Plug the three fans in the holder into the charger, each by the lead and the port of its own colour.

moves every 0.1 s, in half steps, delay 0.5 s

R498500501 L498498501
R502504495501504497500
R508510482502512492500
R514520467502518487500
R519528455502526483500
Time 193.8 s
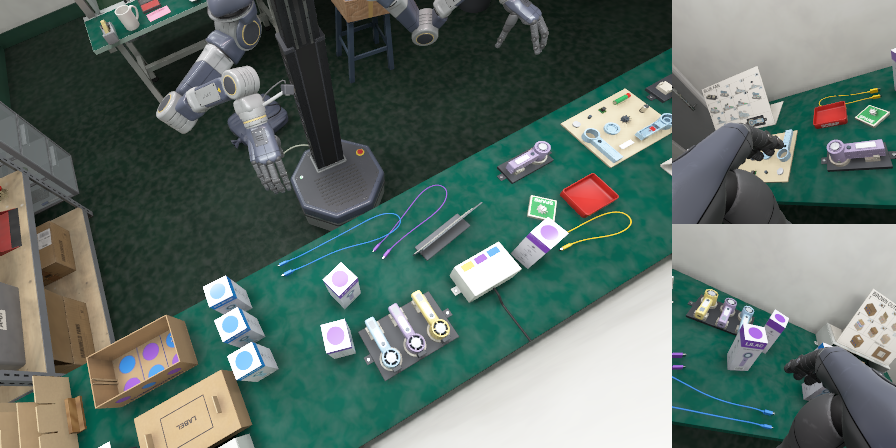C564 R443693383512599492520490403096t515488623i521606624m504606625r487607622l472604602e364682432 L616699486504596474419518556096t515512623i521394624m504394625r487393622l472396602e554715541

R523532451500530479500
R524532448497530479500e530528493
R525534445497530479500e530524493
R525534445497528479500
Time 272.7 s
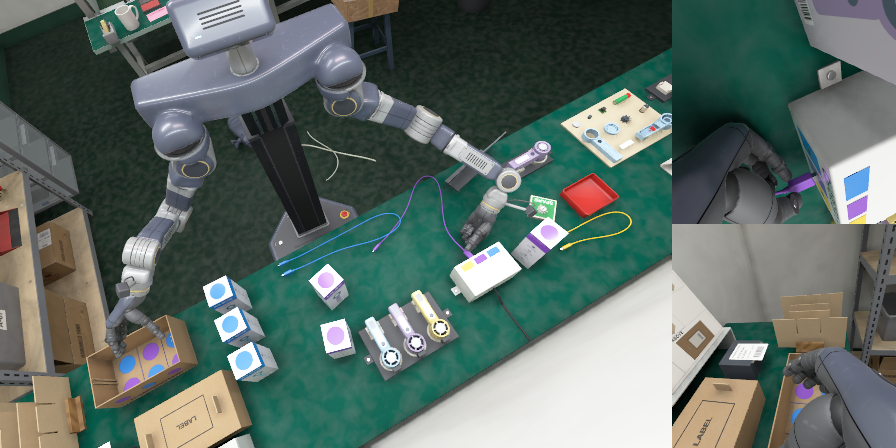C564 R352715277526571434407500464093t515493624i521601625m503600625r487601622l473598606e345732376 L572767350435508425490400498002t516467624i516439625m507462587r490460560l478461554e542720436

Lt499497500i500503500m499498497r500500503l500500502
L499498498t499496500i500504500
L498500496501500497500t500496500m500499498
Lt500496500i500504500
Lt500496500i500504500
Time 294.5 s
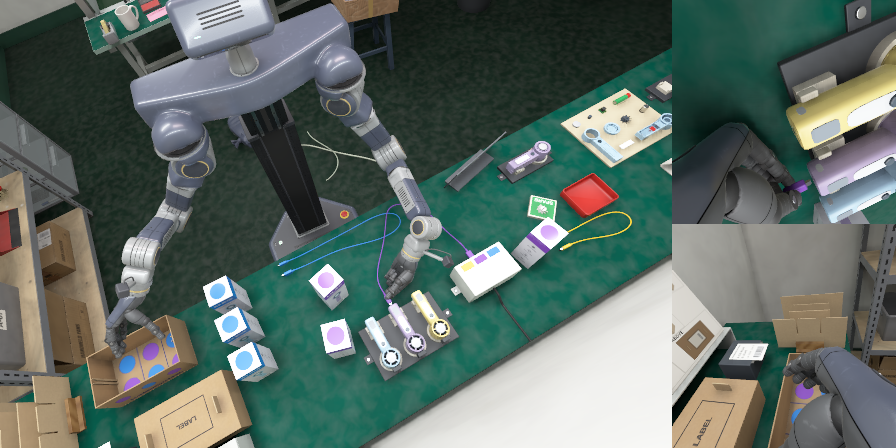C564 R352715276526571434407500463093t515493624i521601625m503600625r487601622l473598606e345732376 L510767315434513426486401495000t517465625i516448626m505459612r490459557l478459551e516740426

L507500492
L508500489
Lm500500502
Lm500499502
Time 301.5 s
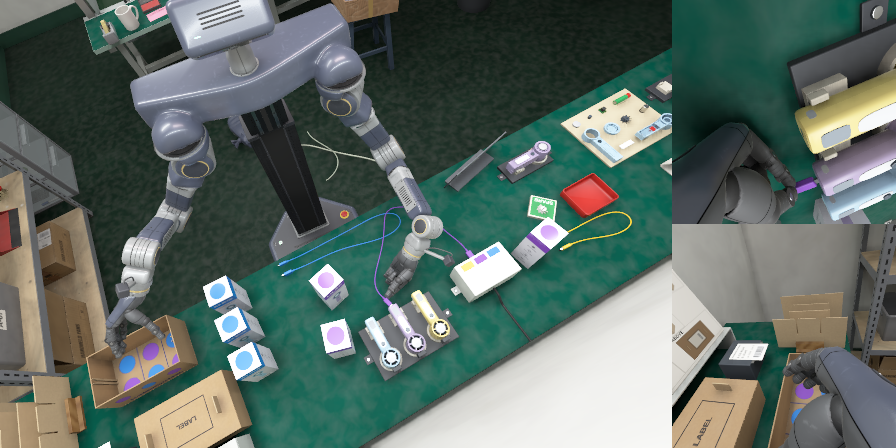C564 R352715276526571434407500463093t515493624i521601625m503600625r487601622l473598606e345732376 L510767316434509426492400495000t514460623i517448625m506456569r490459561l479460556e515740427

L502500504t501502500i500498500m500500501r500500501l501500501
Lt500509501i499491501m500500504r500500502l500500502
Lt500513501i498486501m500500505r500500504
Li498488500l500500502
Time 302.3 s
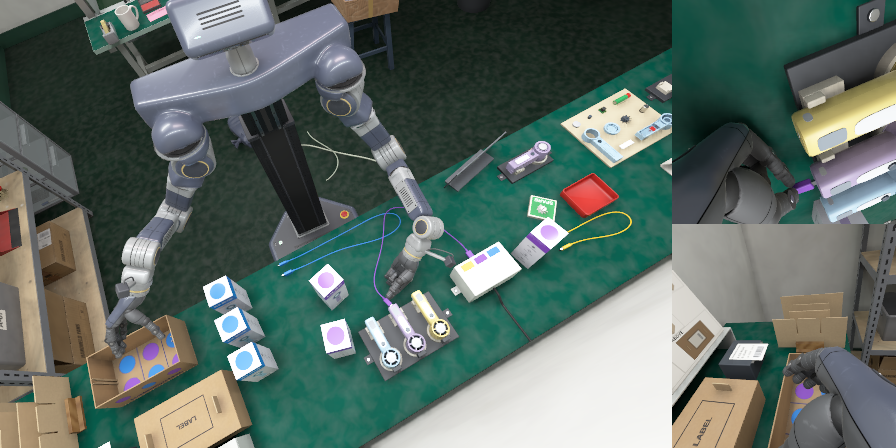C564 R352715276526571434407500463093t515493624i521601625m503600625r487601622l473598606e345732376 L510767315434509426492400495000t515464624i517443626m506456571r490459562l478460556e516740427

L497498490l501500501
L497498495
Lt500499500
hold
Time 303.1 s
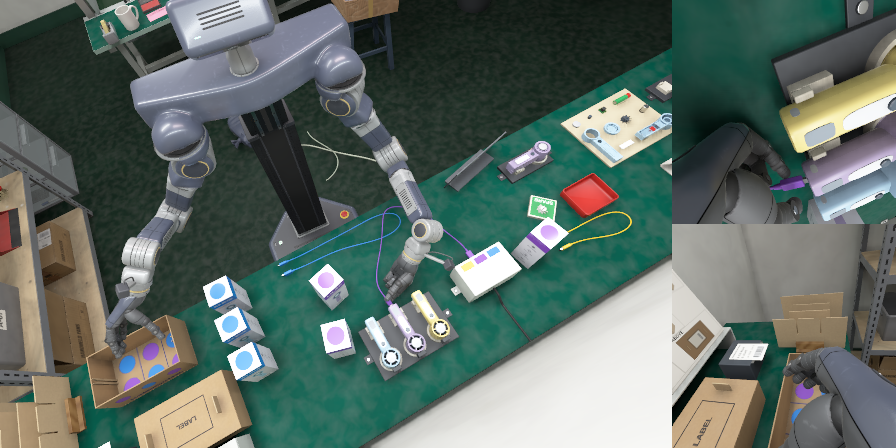C564 R352715276526571434407500463093t515493624i521601625m503600625r487601622l473598606e345732376 L509767313434509426492400496011t515471624i515434625m506456574r490460566l479460559e517740425

Lt500496500i500503500
L501498502i500503500
Lt500497500i500503500
Lt500497500i500504500
Lt500496500
Li501504500
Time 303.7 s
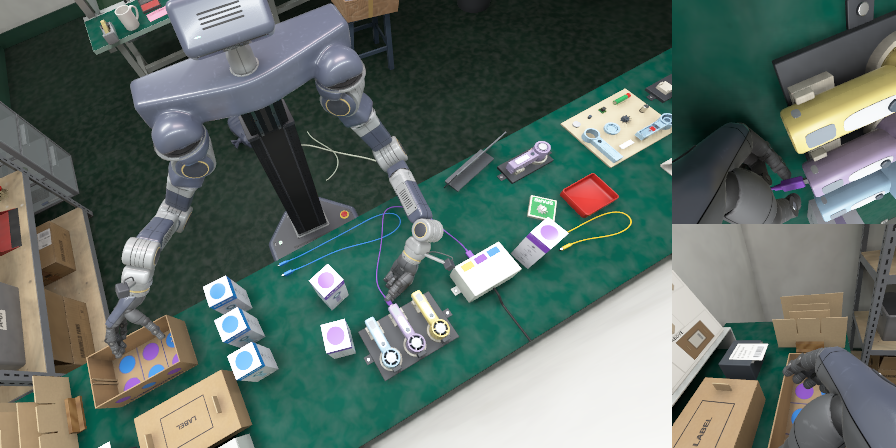C564 R352715276526571434407500463093t515493624i521601625m503600625r487601622l473598606e345732376 L509767313434508426492400496006t515467624i515437625m506456574r490460566l479460559e517740425

Lt500496500i500501500
Lt500495498i501506498
L500498500504500503500t502482492i503519491m500500498r500499498l500500498
L500496500506500503500t504469484i507532482m500500497r500500497
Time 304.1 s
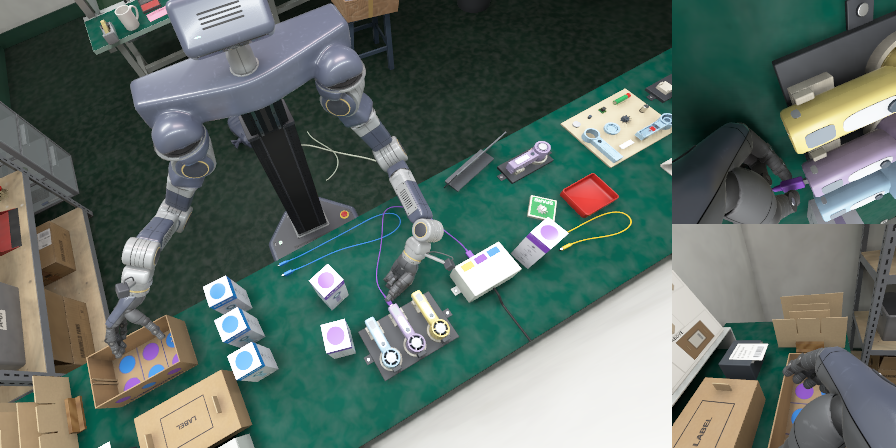C564 R352715276526571434407500463093t515493624i521601625m503600625r487601622l473598606e345732376 L510767313434508426492400496001t515464624i515440626m506456574r490460566l479460559e517740425

L502496499506500503500t506463478i508537477m500500497l500500497
L504496498507500505500i508536478m500500497r500500497
L504494498507500505500t506464479m500500497r500500497l501499498e522488490
L504496498506500503500i508537478m500500497r500500497l501499498
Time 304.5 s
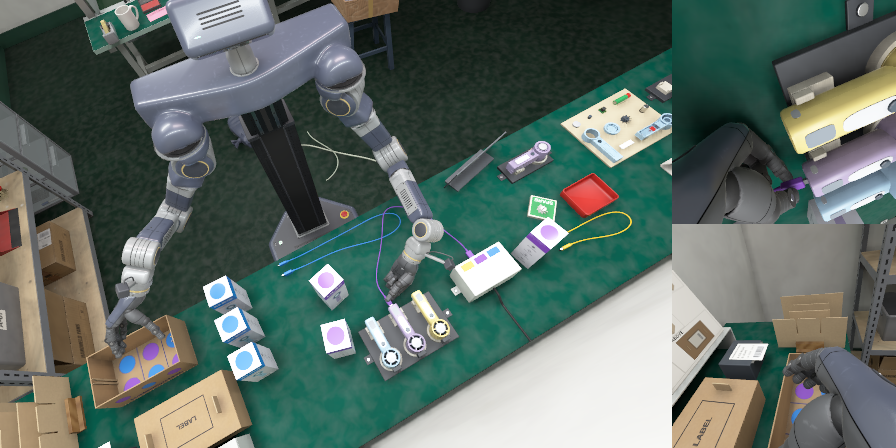C564 R352715276526571434407500463093t515493624i521601625m503600625r487601622l473598606e345732376 L510767313434508426492400496000t515461624i516441626m506456574r490460566l479460559e517740425

L504496498504498503500m500500497r500500497l501499498
hold
Lt507466480i508538477m500500497r500499497l500500498
L504498498499500498500
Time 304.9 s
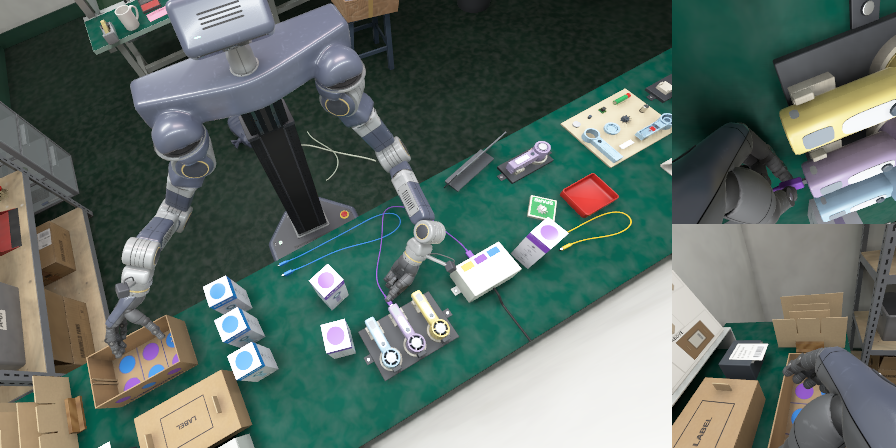C564 R352715276526571434407500463093t515493624i521601625m503600625r487601622l473598606e345732376 L510767313433510426495401491000t514459623i516443625m506456571r490460563l479460557e519738423

Lt509461475i510543471m500500497l499500498
L504498498501500502500t510457470i511546465m500500497r499499498
L504496495504500503500t511456469i512547464m500499498l500499499
L504496495504500503500t511457469i512548463r499499499l500499499
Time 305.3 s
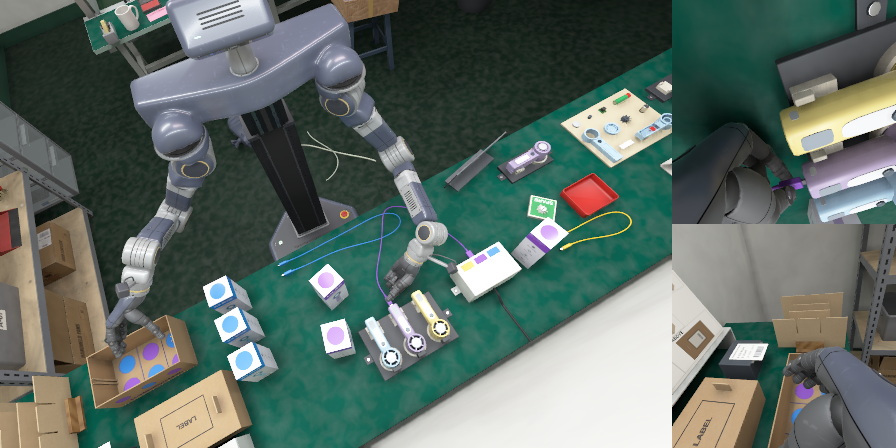C564 R352715277526571434407500463093t515493624i521601625m503600625r487601622l473598606e345732376 L510766312433512426497401487000t513458623i516443625m506456567r491460560l479459554e522737422

L504496495504498503500t512460471i513551461m500499499r500498499
L506496494504498503500t512463473
L506496494503500501500
hold
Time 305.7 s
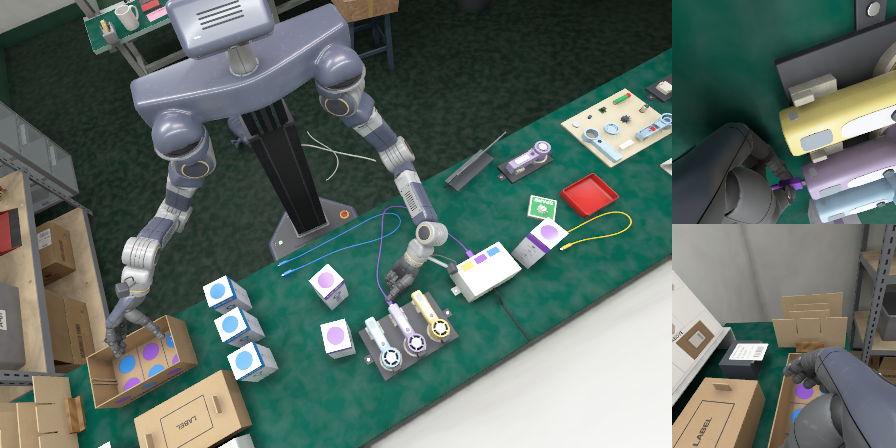C564 R352715277526571434407500463093t515493624i521601625m503600625r487601622l473598606e345732376 L510766312433512427497401486000t513457622i516442625m506456564r490459557l478459552e522737422

L504498495500498500500
Lt514465475i514554460
L505496497
Lt514467478i512550466
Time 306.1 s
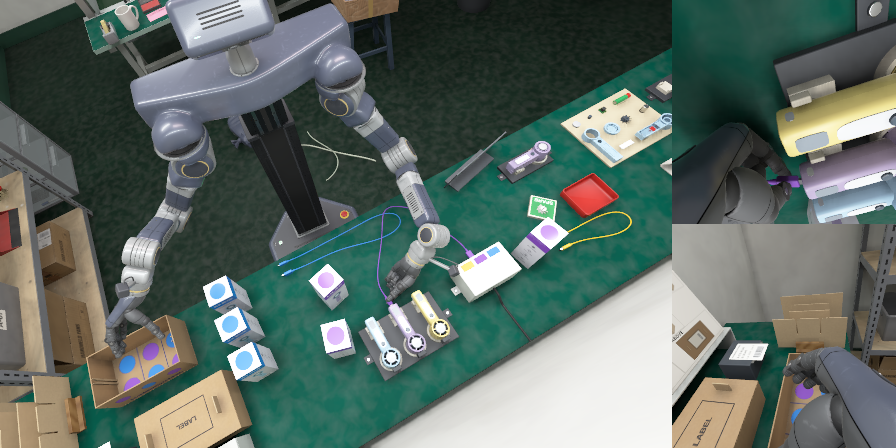C564 R352715277526571434407500463093t515493624i521601625m503600625r487601622l473598606e345732376 L510766312433514427499402482000t511453621i516438625m507455563r490457556l478458551e524735420

Lt513473484i510546473
L504498498t513477487i509542477
Lt513479489i508540480
Lt513480490i508537482
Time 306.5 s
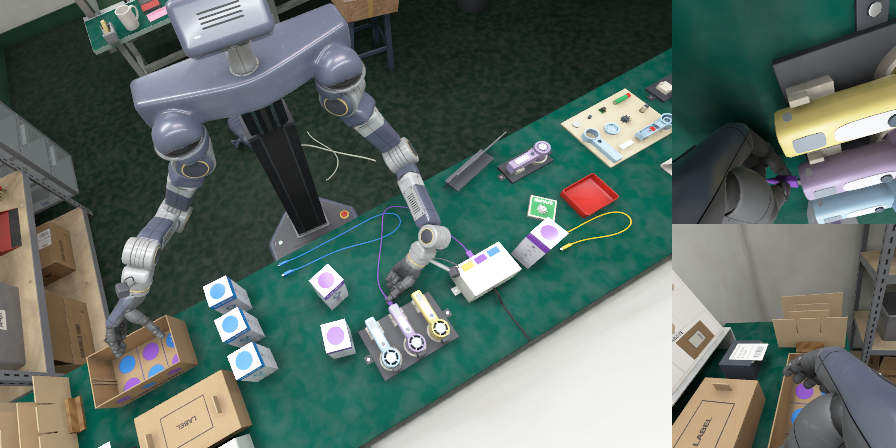C564 R352715277526571434407500463093t515493624i521601625m503600625r487601622l473598606e345732376 L510766311433515428499402481000t510452620i516438625m507455562r490457556l478458551e525735419

Lt513481490i507535483
Li507533484
Lt513478490i506531485
Lt513478490
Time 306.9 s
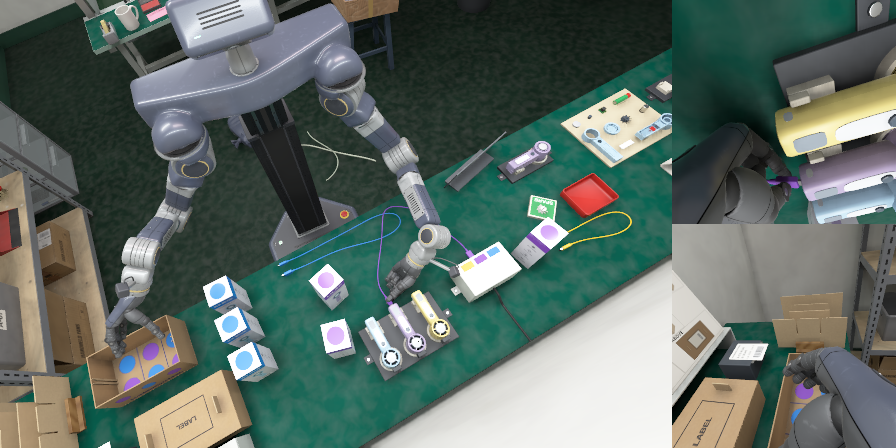C564 R352715277526571434407500463093t515493624i521601625m503600625r487601622l473598606e345732376 L510766311433515428499402481000t511454621i516439625m507455562r490457556l478458551e525735419

Lt514476488i508533482
L504498500t514473486i508535480
L502500504i508536480
L498502505t514472485
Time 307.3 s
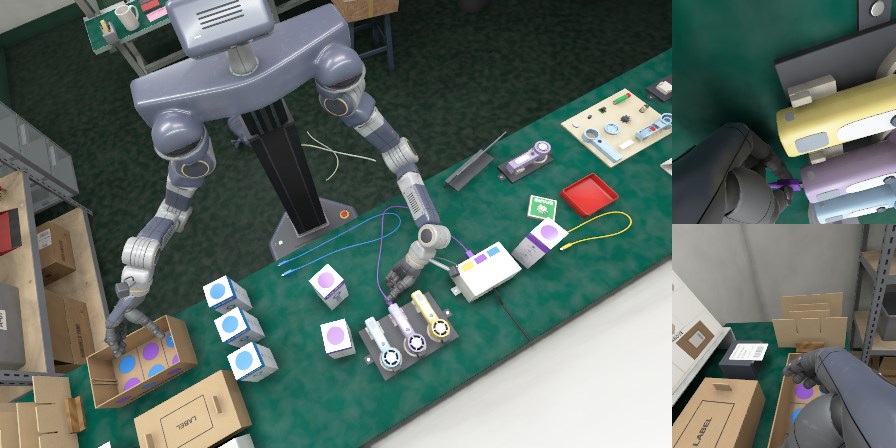C564 R352715277526571434407500463093t515493624i521601625m503600625r487601622l473598606e345732376 L510766312432515428499402481000t511457622i516442625m507455562r490457556l478458551e524735419

L496502509497500499500i508535480
L497502511491500496500t512470484i508534481
L498502513485500492500
L499500514481500490500
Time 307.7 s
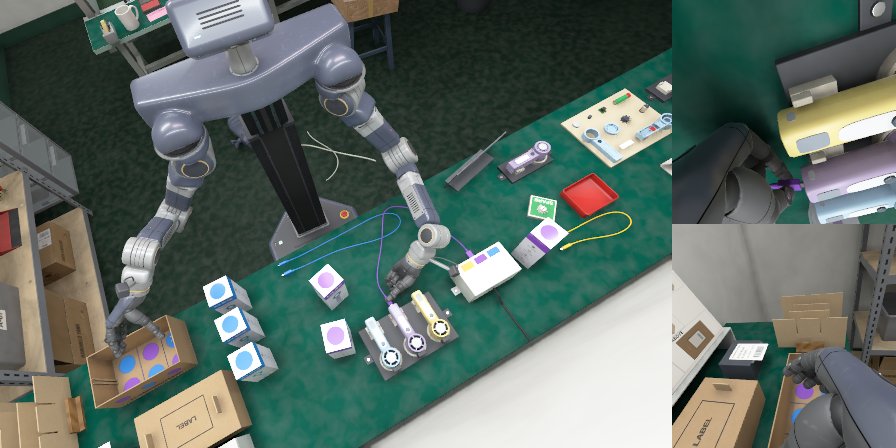C564 R352715276526571434407500463093t515493624i521601625m503600625r487601622l473598606e345732376 L510766312433514427499402481000t513458623i516442625m507455562r490457556l478458551e524735420

L499500514483500489500t508468483i507531482
L500502509489500492500
L500500504
Lt497470485i507531482
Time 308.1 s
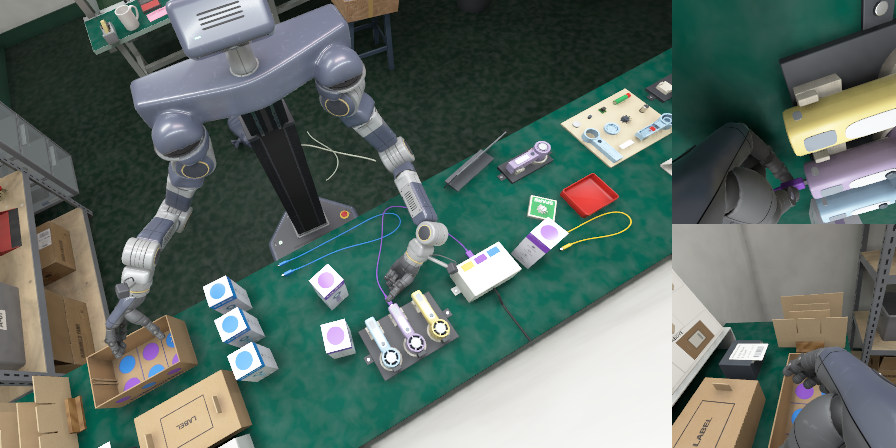C564 R352715276526571434407500464093t515493624i521601625m503600625r487601622l473598606e345732376 L510766313433512426497401486000t517461624i516445625m507455562r490457556l478458551e522737422

hold
Lt489492496i502510494
Lm499503502
Lt489493496m499502505
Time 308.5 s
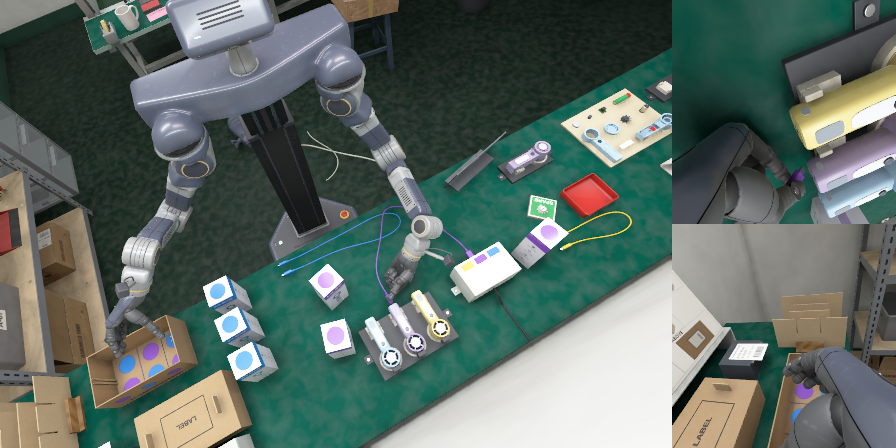C564 R352715277526571434407500463093t515493624i521601625m503600625r487601622l473598606e345732376 L509766315434508426491400497000t529456622i516446625m507455562r490457556l478458551e516740427

hold
Lm500502505
hold
Lm500503503
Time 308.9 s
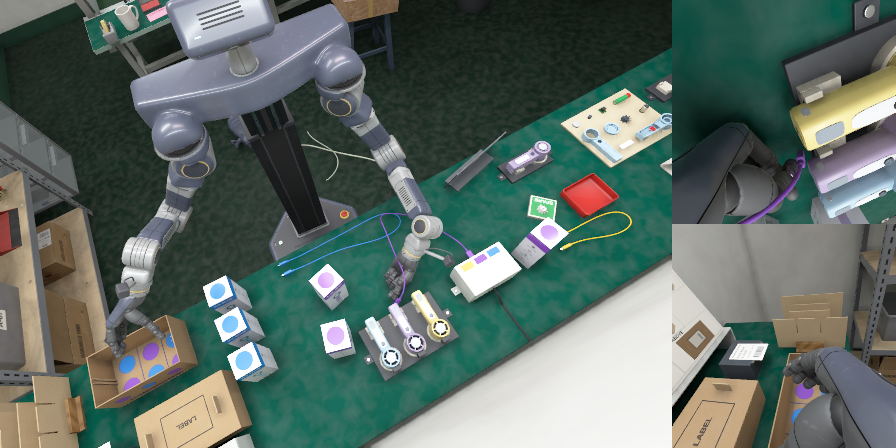C564 R352715276526571434407500463093t515493624i521601625m503600625r487601622l473598606e345732376 L509766315434508426491400497000t531438613i519462617m507455562r490457556l478458551e515740427

Lm500503503
Lm500503503
Lm500502504
Lm500502504
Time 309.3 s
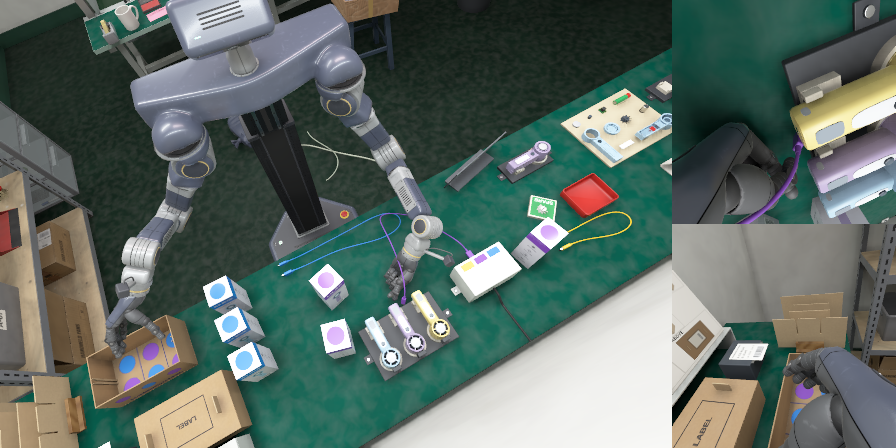C564 R352715276526571434407500463093t515493624i521601625m503600625r487601622l473598606e345732376 L509766315434508426491400497000t531437612i519461618m506458568r490457556l478458551e515740427

Lm500502504
Lm500502504
Lm500502504
Lm500502504
L497494506m500502504
L495488512m500502504
L492484518m500502504
L488480525m500502504
L486484528e481506519
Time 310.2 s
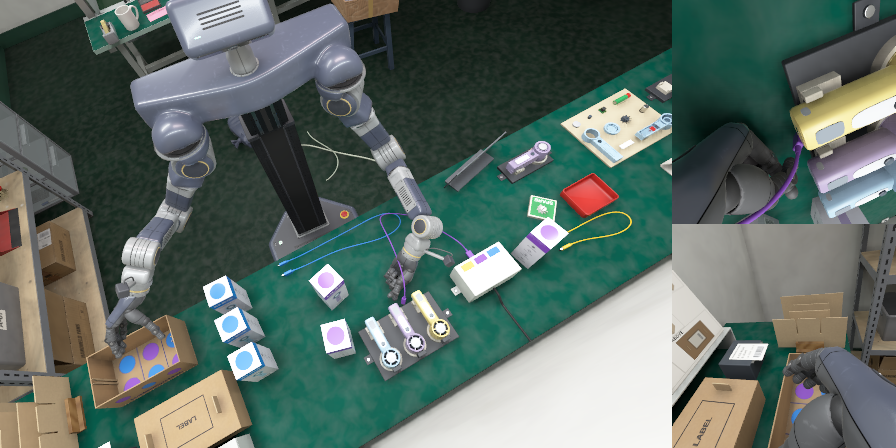C564 R352715276526571434407500463093t515493624i521601625m503600625r487601622l473598606e345732376 L509766315434508426491400497000t532437612i519461618m505463575r490457556l478458551e515740427

L482492530
L483496532
L481496533
L481496533
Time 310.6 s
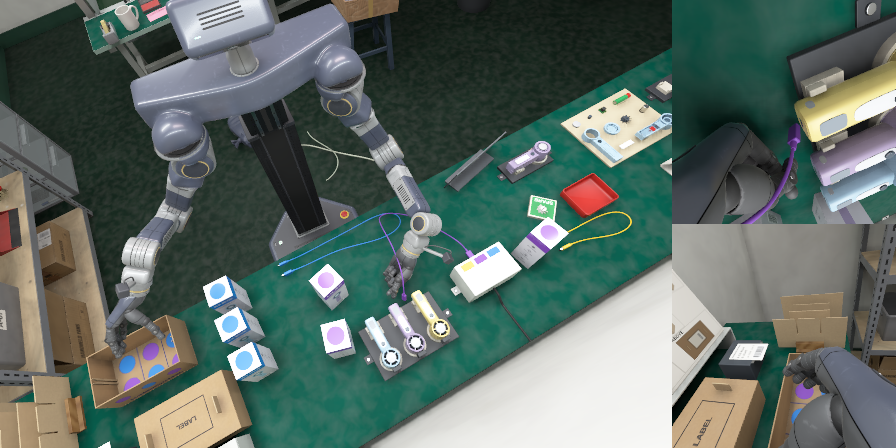C564 R352715276526571434407500463093t515493624i521601625m503600625r487601622l473598606e345732376 L508764317434508426491400496000t531437612i519461618m505465579r490457556l478458551e514741428

L483496532
L486496528
L488498525
L492498518
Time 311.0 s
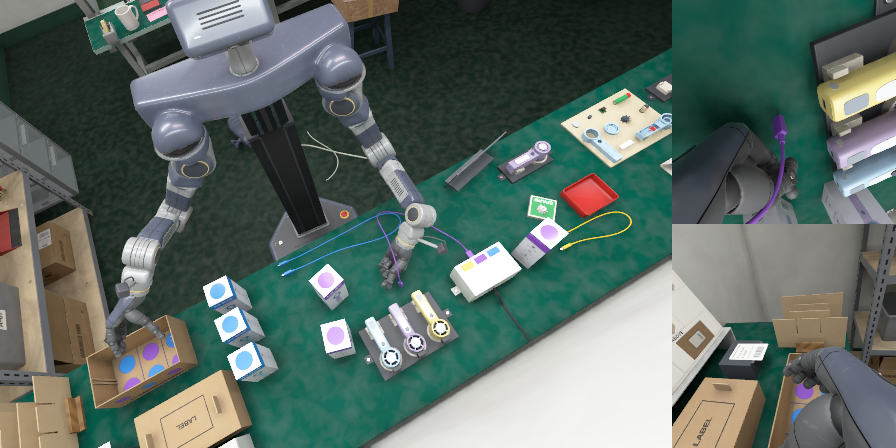C564 R352715276526571434407500463093t515493624i521601625m503600625r487601622l473598606e345732376 L505762324434508425491400497000t531437612i519461618m505467582r490457556l478458551e507743433

L493498513
hold
hold
hold
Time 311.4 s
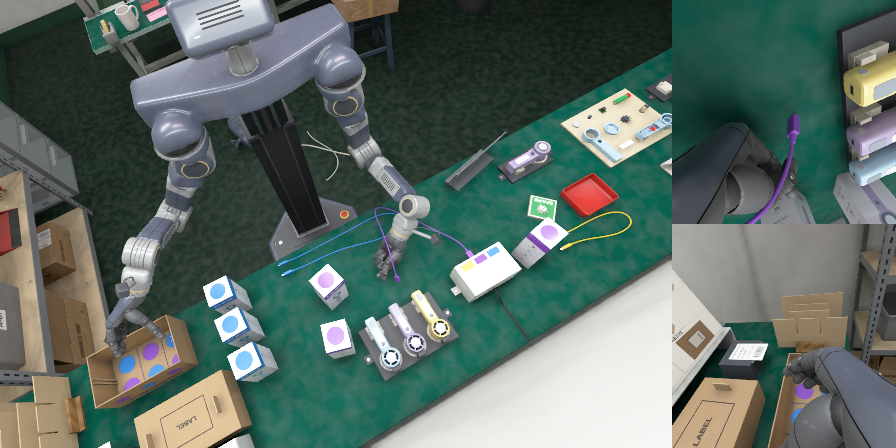C564 R352715276526571434407500464093t515493624i521601625m503600625r487601622l473598606e345732376 L501761330434508425491400497000t531437612i519461618m505467582r490457556l478458551e494746434

hold
hold
hold
hold
